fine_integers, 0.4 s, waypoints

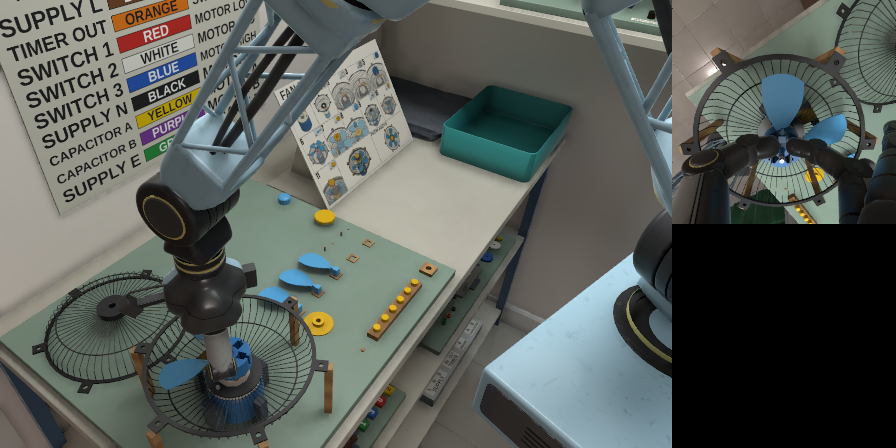R 468 422 152, 4 0 -100, 96 -29 4, 6, tips 0 -17 158, 30 124 157, 0 13 160, -30 114 166. Base. Camera -1 584 763, 61 -49 -63, -61 -79 2
46818,42157,15200,25030,18534,523,638,0,-1712,15792,3034,12401,15742,0,1256,16003,-3034,11357,16638,0,0,0

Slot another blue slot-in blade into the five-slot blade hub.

45332,42623,15694,25026,18539,513,1978,0,-2322,15792,3034,12430,15765,0,2024,16002,-3034,12039,16086,22,6,0
